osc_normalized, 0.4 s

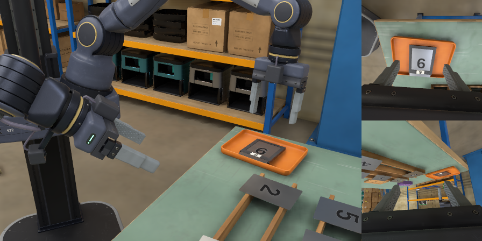R 631 165 130, 5 80 -60, -100 6 0, 88. L 517 508 94, 8 -13 -99, 85 52 0, 87. Camera 1144 28 437, -84 33 -43, 37 93 0

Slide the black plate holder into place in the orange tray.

[0.000, 0.000, 0.000, 0.000, 0.000, 0.000, -0.60, 0.012, 0.002, -0.351, 0.085, 0.044, -0.006, -0.57]
